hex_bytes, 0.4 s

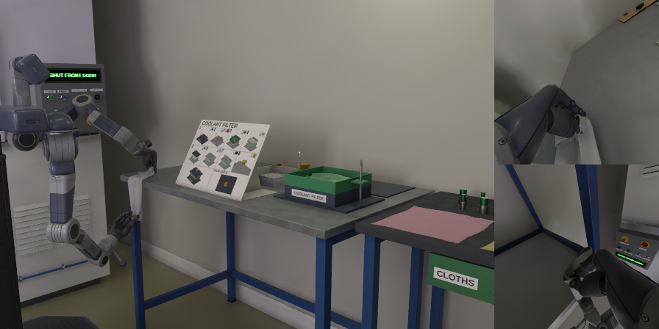R -498 572 1949, 72 -67 18, -24 0 97, 0, tips 16 42 125, 22 52 126, 5 52 126, -13 47 122, -27 49 109. L -437 381 2050, 12 97 21, -43 24 -87, 0, tips 17 -36 124, 25 -47 124, 5 -44 125, -13 -47 122, -27 -49 110. Base. Camera 1270, 0 17 99, 100 1 0

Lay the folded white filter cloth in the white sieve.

7E27DC8297E08D48CEFFF80080080080080080080080080080080080080080080080C7E4802800800800FFF800800800800800800800800800800800800800800800800800800
